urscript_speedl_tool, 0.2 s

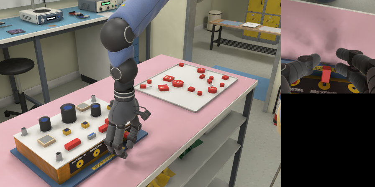R -49 560 708, -1 100 -2, -57 -2 -82, 27, tips 0 -25 177, 15 24 178, -15 25 178. Base. Camera 616, 0 46 89, 100 0 0

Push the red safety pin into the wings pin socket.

speedl(in_tool([0.032, -0.041, 0.014, -0.01, 0.00, -0.23]), a=5)
rq_move(210)
set_thumb([0.000, 0.000, 0.000])
set_index([0.000, 0.000, 0.000])
set_middle([0.000, 0.000, 0.000])
set_base([0.000, 0.000, 0.00])
